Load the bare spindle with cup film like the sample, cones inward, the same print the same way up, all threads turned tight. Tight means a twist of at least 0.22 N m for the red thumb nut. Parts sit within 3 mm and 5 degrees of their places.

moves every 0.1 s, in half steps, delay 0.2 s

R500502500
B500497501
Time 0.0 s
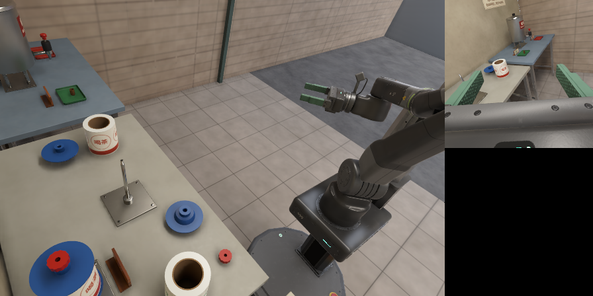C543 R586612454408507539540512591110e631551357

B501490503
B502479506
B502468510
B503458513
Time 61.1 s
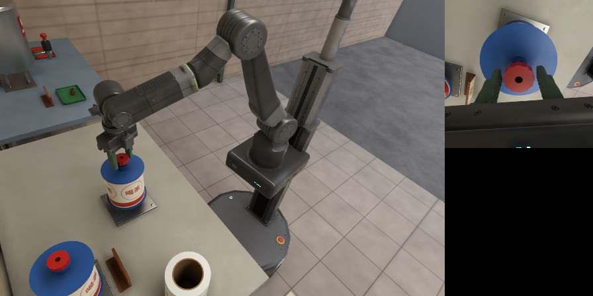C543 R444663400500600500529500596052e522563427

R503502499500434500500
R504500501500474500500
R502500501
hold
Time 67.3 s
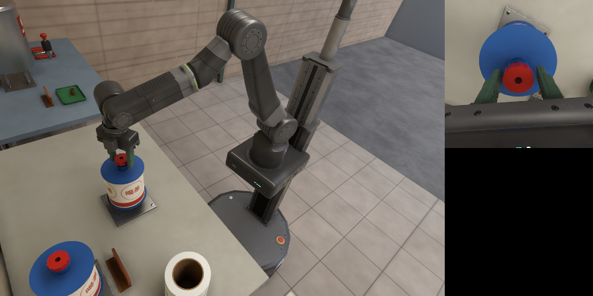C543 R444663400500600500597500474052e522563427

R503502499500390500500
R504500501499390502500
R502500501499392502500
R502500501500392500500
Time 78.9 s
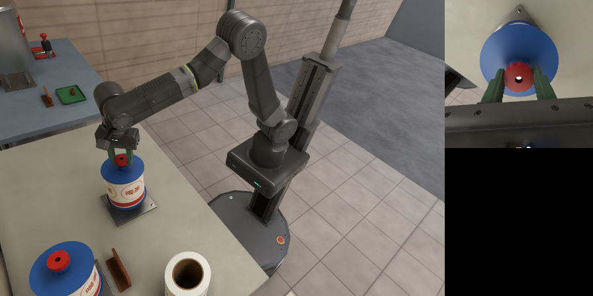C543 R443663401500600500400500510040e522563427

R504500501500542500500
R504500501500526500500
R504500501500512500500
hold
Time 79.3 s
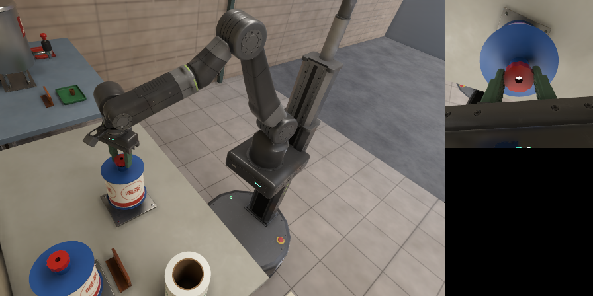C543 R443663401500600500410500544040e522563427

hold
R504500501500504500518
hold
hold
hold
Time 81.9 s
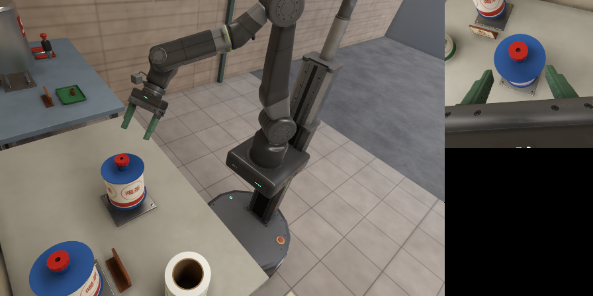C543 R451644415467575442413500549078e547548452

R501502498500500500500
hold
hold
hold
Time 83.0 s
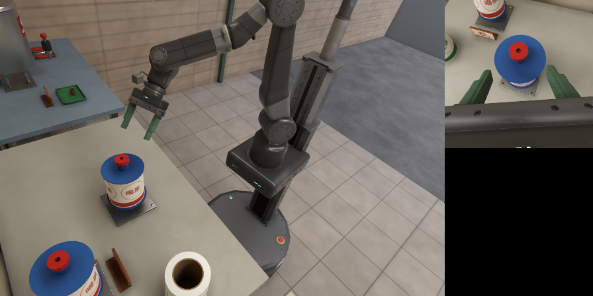C543 R451644415467574442413500549081e548548452

done
